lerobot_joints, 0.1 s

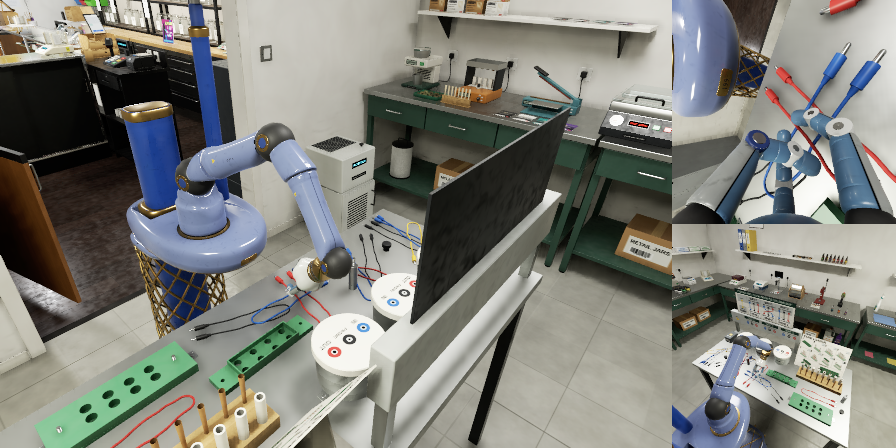R joints -15 56 -18 86 20 89 -2, 407 56 49, -72 13 -68, 67 -11 -73, 27, tips 0 29 102, 15 9 147, -15 9 147. Torso joints 579. Base. Camera 1102 -564 794, -57 64 -51, 75 67 2
{"j1.pos": -14.6, "j2.pos": 55.9, "j3.pos": -17.8, "j4.pos": 86.1, "j5.pos": 20.3, "j6.pos": 88.8, "j7.pos": -2.4, "grip.pos": 19, "thumb_x.pos": 0.0, "thumb_y.pos": 28.7, "thumb_z.pos": 102.1, "index_x.pos": 15.5, "index_y.pos": 9.1, "index_z.pos": 146.6, "middle_x.pos": -15.0, "middle_y.pos": 8.7, "middle_z.pos": 146.8, "t1.pos": 579.2, "forward.pos": 0.0, "left.pos": 0.0, "turn_left.pos": 0.0}

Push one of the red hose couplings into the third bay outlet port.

{"j1.pos": -14.6, "j2.pos": 55.9, "j3.pos": -17.8, "j4.pos": 86.3, "j5.pos": 20.4, "j6.pos": 88.2, "j7.pos": -2.6, "grip.pos": 19, "thumb_x.pos": 0.0, "thumb_y.pos": 28.7, "thumb_z.pos": 102.1, "index_x.pos": 15.2, "index_y.pos": 9.0, "index_z.pos": 146.4, "middle_x.pos": -15.0, "middle_y.pos": 9.2, "middle_z.pos": 146.5, "t1.pos": 579.2, "forward.pos": 0.0, "left.pos": 0.0, "turn_left.pos": 0.0}
